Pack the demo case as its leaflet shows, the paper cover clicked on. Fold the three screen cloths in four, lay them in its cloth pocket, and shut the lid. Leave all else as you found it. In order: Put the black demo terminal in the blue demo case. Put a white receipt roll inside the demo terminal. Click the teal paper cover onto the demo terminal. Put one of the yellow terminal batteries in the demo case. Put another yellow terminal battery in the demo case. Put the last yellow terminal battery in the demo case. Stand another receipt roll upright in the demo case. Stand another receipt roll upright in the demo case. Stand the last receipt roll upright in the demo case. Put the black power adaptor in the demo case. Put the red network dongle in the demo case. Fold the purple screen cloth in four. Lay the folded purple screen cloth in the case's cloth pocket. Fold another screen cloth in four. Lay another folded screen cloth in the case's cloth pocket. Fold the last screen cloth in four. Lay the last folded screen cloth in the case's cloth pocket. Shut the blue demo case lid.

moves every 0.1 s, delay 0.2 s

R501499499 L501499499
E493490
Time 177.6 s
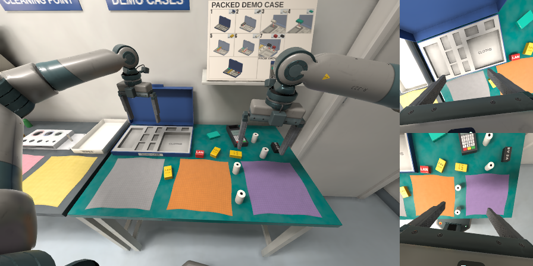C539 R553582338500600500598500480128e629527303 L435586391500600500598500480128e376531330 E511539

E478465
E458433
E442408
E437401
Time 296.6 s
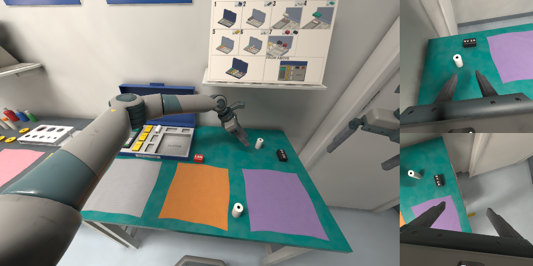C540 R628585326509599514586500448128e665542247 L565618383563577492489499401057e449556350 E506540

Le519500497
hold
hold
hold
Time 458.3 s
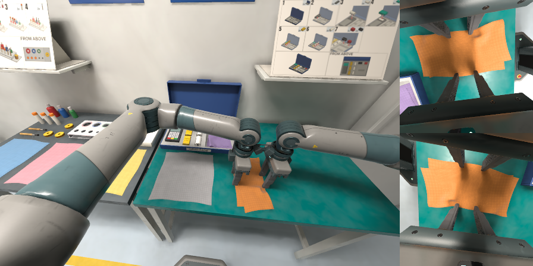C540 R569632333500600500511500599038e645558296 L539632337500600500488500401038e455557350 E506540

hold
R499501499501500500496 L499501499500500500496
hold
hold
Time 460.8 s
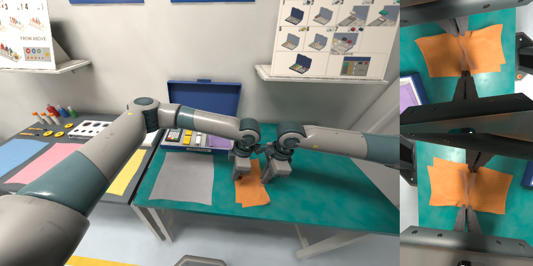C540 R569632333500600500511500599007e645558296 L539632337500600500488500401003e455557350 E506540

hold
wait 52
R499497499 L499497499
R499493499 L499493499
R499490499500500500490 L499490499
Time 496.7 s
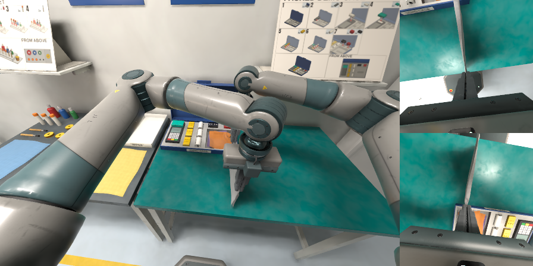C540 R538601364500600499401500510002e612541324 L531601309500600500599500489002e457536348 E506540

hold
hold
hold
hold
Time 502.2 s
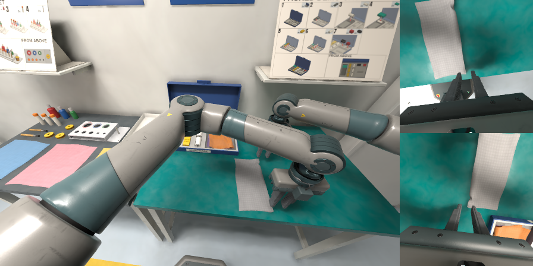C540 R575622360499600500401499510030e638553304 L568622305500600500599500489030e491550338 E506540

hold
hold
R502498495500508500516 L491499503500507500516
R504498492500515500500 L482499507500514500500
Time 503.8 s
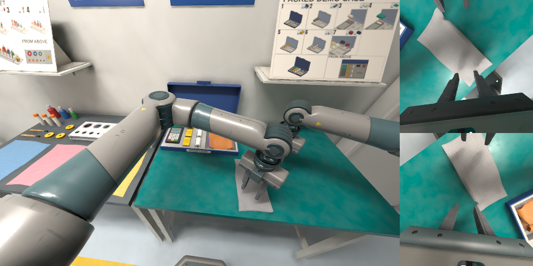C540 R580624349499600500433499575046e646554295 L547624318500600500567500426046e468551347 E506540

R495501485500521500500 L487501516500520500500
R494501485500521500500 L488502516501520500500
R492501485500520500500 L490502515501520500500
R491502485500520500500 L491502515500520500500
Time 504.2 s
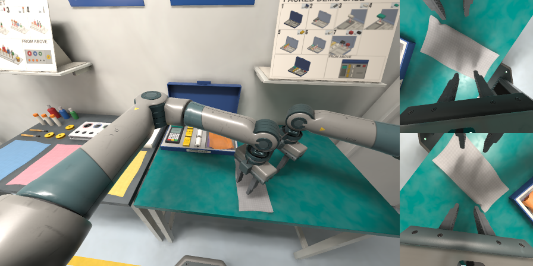C540 R579624344499600500455499589046e647555293 L543624324500600500545500411046e462552349 E506540

R490503485500520500500 L493503515500520500500
R488503486499521500500 L494503514500521500500
R487503486499521500500 L495503514501521500500
R487503486500520500500e496500505 L495503514500520500500
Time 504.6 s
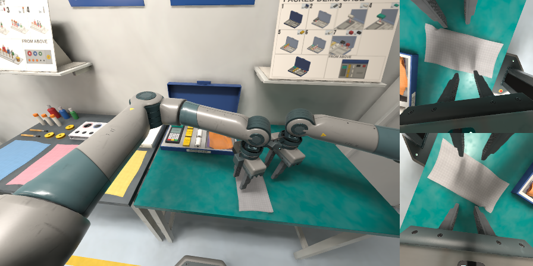C540 R575626339499600500480499598046e647556293 L540626330500600500521500402046e458552349 E506540

R487503486500520500500 L496503514500520500500e494500501
R487502487500519500500 L496503512500519500500
R491501491500513500500 L497501508501513500500
hold
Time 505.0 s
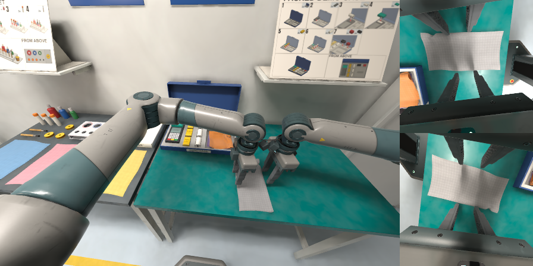C540 R571626334499600501505499600046e646555294 L539626335500600499495499400046e456552350 E506540

hold
L499499500
hold
hold
hold
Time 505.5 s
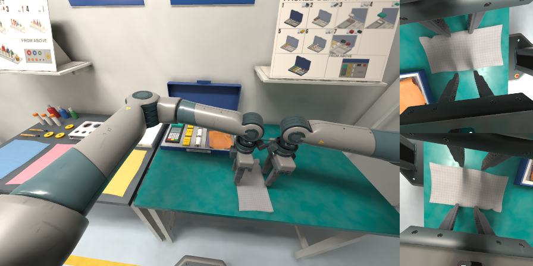C540 R570627333499600501511499599046e646556294 L539627336499600500490500401046e456552350 E506540

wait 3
R491504500500500501500 L498500499
R483509500500500503500 L496500499
R478513501500500504500 L495501499
R479512501500500504500 L495500499
R484510500
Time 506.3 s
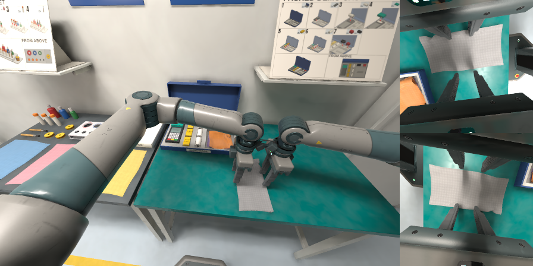C540 R567629333497600500511500599046e644558296 L538627336499600500490500401046e455552350 E506540

R491506499 L498499499
R496504499
R498503499
R499503499
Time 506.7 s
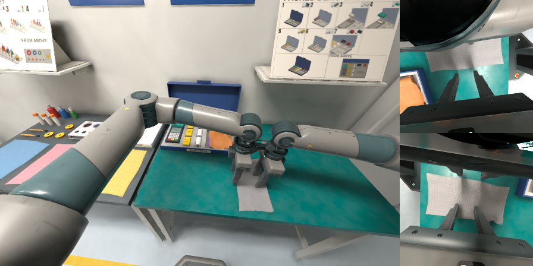C540 R562633334495600500511500599046e642561298 L537627336499600500490500401046e454552350 E506540

R499503499
hold
hold
R501500499
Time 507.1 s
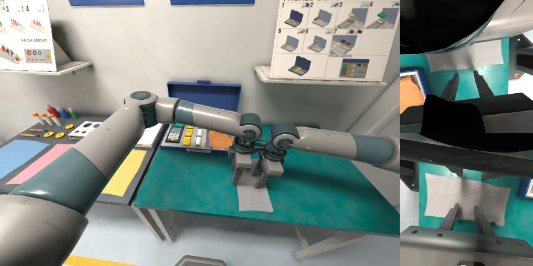C540 R562634334494600500511500599046e642561298 L537627336499600500490500401046e454552350 E506540

R502500499 L500500499
R503500499 L501500499
R504500499 L502500498
R505500499
R505500498 L501500499
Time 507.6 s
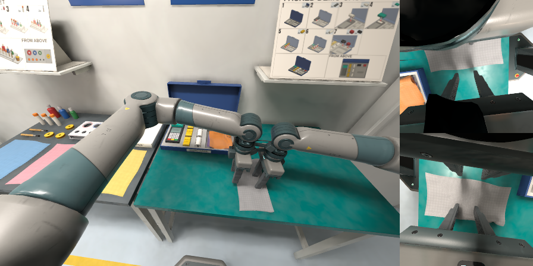C540 R563634334494600501510500599046e643561297 L538627336499600500490500401046e455552350 E506540

R505500498
R504500498 L501500499
R504500499 L501499499
R504500499 L501499499
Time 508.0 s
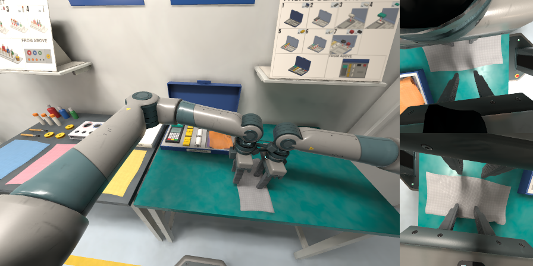C540 R564634333494600501510500599046e644561296 L538628336499600500490500401046e455553350 E506540

L501499499
hold
R500497499 L500500499
R500494499 L501500499
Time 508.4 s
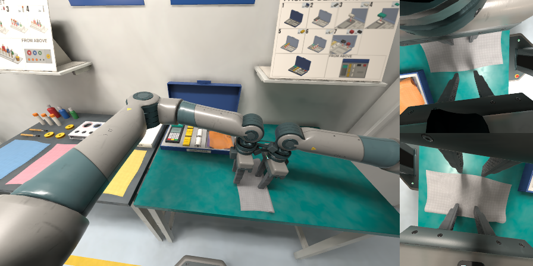C540 R565634333494600501510500599046e645561295 L539628336499600500490500401046e456553350 E506540

R500492499 L502500498
R501491498 L502500498
R504491498500500499500 L501501498
R508492498500500497500 L501501499
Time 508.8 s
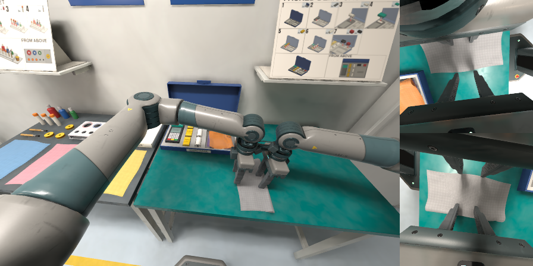C540 R566632333494600500510500599046e645560295 L540628336499600500490500401046e457553349 E506540

R511493498500500496500 L501501499
R511493498500500496500 L501501499
R507495498
hold
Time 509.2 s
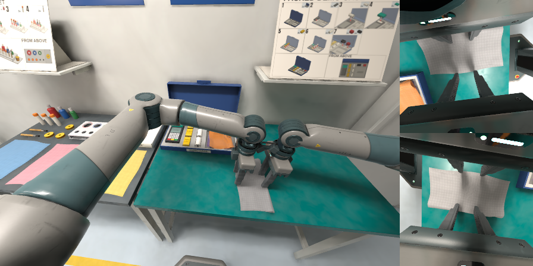C540 R569630333498600500510500599046e646558294 L540629336499600500490500401046e457553349 E506540

R500499499500500499500
hold
hold
hold
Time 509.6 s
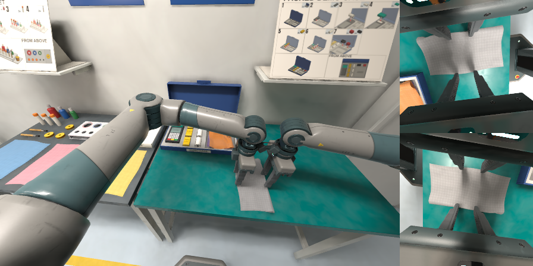C540 R570629333499600500510500599046e646558294 L541629336499600500490500401046e458553349 E506540

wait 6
R499502499 L499503499500501499500
R500505499500501500500 L499507499
R500507498 L499510499
R500507499500501499500 L500510499
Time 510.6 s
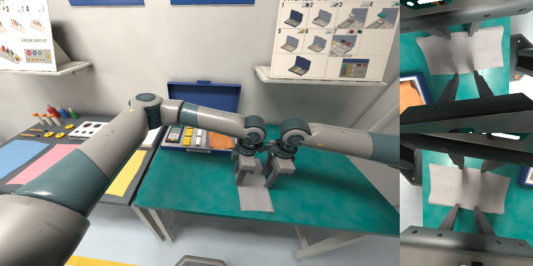C540 R570630333499600500510500599046e646558294 L541630336500600500489500401046e457554349 E506540

R500506499 L500507499
R500505499 L500504499
R500504499e499499501 L499502500
R500503499 L499502499
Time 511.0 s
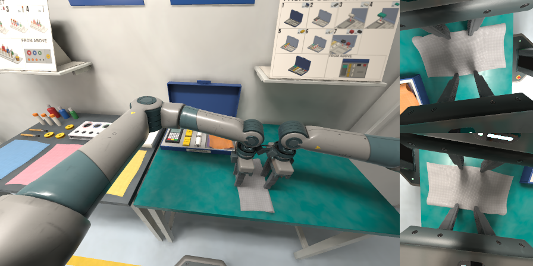C540 R571632332500600500512500599046e646560294 L541633335500600500489500401046e457556349 E506540

R500502499 L499502499
R500502499
R500502499 L499501499
hold
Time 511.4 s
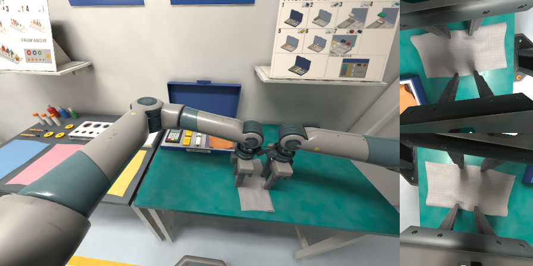C540 R571634332500600500512500599046e646559294 L541634335500600500489500401046e457557349 E506540

L499501500499501500500
hold
hold
hold
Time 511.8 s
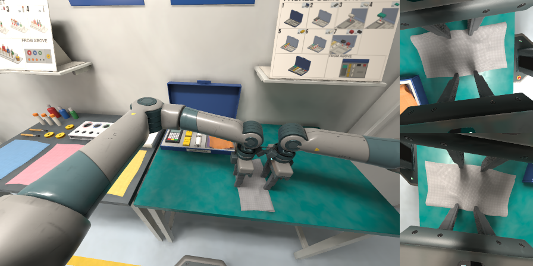C540 R571634333500600500512500599046e646559294 L541634336500600500488500401046e457557350 E506540

R500501499499500500492 L499501499500500500493
hold
hold
R499500499500500500503
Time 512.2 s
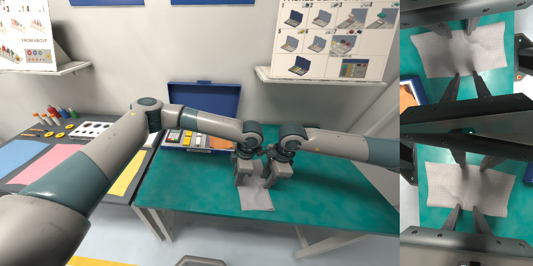C540 R571634333500600500512500599038e646559294 L541634336500600500488500401039e457557349 E506540

R499501499500500500496 L499501499500500500495
hold
R499500499500500499495
hold
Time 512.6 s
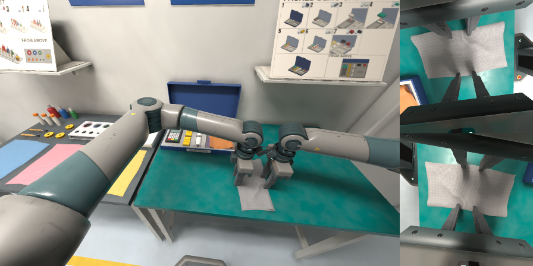C540 R571634333500600500511500599034e646559294 L541634336500600500488500401034e457557349 E506540

hold
hold
R500501499500500500494 L499501499500500500493
hold
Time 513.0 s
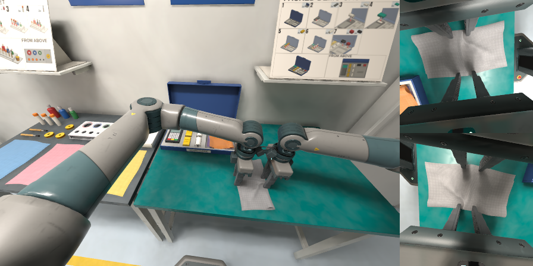C540 R571634333500600500512500599034e646559294 L541634336500600500488500401034e457557349 E506540

hold
hold
R499500499500500500494 L499501499500499500495
hold
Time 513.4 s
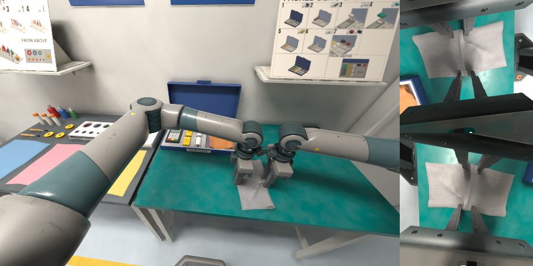C540 R571634333500600500511500599028e646559294 L541634336501600500488500401028e457557349 E506540

hold
hold
R499501498500500500494 L499501499500500500494
hold
